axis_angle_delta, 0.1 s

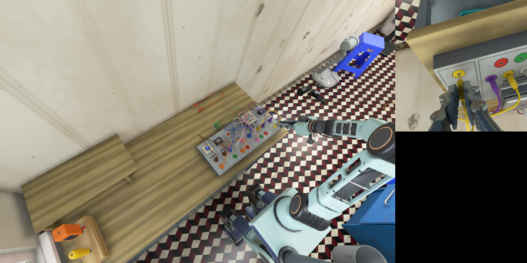R 372 -322 87, 63 0 -77, -1 100 -1, 11. Base. Camera 248 396 952, 36 -30 -88, -58 -81 4

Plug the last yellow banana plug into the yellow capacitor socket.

position: 0.0 0.0 -0.5; gripper: 0.0
base: 0.0 0.0 0.0
